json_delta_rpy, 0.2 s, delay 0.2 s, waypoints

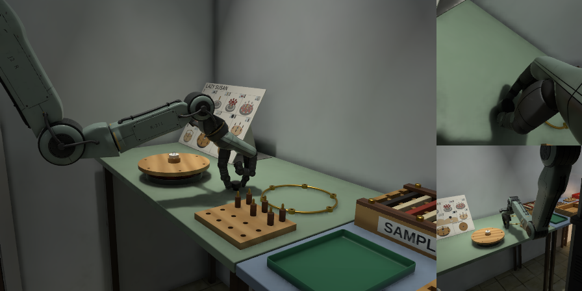R 658 -169 24, 0 0 -100, 96 -28 0, 14, tips 19 31 149, 21 77 150, 8 52 87, -13 49 77. Base. Camera -20 -947 380, 60 77 -23, 79 -62 1

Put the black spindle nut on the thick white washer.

{"arm": {"position": {"x": -8.8, "y": 25.1, "z": 33.1}, "rotation": {"roll": 0.1, "pitch": 0.2, "yaw": 0.5}, "grip": 0.00, "thumb": {"thumb_x": 0.8, "thumb_y": 11.1, "thumb_z": -3.0}, "index": {"index_x": 1.1, "index_y": -9.8, "index_z": -2.6}, "middle": {"middle_x": 0.1, "middle_y": 0.0, "middle_z": -6.2}, "ring": {"ring_x": 0.0, "ring_y": 0.5, "ring_z": -5.1}}, "base": {"forward": -0.8, "left": 0.0, "turn_left": 0.0}}
